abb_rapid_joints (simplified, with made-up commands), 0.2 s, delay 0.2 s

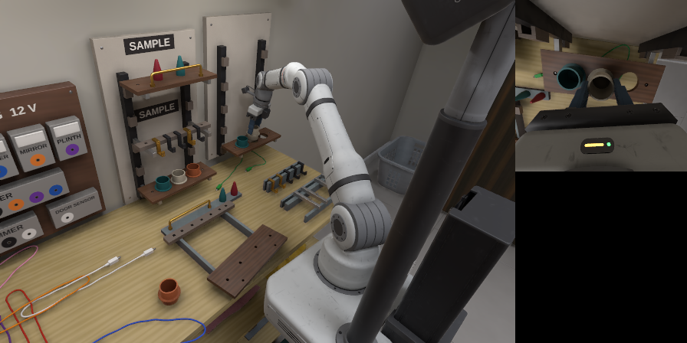R joints 24 52 60 8 60 -44, 738 -272 180, 18 5 -98, 29 -96 0, 45. Torso joints 537. Base. Camera -169 586 793, 59 -59 -55, -67 -74 8
MoveAbsJ [24.0,52.3,59.7,8.1,59.7,-44.5], v10, fine, tool0;
g_MoveTo 44.7;
Set_torso [537.1];
Set_base [0.0,0.0,0.0];

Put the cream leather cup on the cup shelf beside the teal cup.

MoveAbsJ [24.0,53.1,60.6,8.2,58.0,-44.9], v50, fine, tool0;
g_MoveTo 40.6;
